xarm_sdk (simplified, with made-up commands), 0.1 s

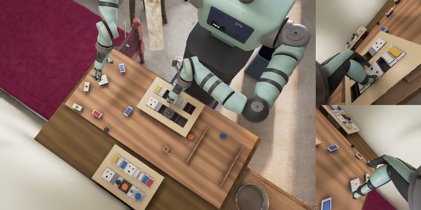R 509 -352 171, 0 0 -100, 100 0 0, 81, tips 13 -10 103, 18 89 104, 3 90 105. L 424 -47 87, 0 0 -100, -100 0 0, 19, tips 13 -17 104, 13 -61 105, 5 -37 63. Base. Camera 708 57 1107, -20 -14 -97, -55 83 0
right.set_servo_cartesian([508.5, -351.6, 171.5, -180.0, -0.1, 90.0])
right.set_gripper_position(850)
right.move_thumb(12.6, -10.4, 103.3)
right.move_index(17.8, 89.0, 104.3)
right.move_middle(3.4, 89.7, 105.3)
left.set_servo_cartesian([424.2, -47.2, 86.8, -179.9, -0.1, -89.8])
left.set_gripper_position(199)
left.move_thumb(12.8, -17.5, 104.0)
left.move_index(12.5, -61.4, 104.8)
left.move_middle(5.4, -36.5, 62.5)
base.move(0.0, 0.0, 0.0)

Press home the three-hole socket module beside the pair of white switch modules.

right.set_servo_cartesian([509.3, -351.6, 172.1, -180.1, 0.0, 90.0])
right.move_thumb(12.6, -10.3, 103.3)
left.set_servo_cartesian([425.9, -41.2, 122.9, -179.4, -0.1, -89.7])
left.set_gripper_position(453)
left.move_thumb(13.4, -2.1, 103.7)
left.move_index(13.0, -76.5, 104.7)
left.move_middle(4.6, -36.5, 62.6)
base.move(0.1, 0.1, 0.0)
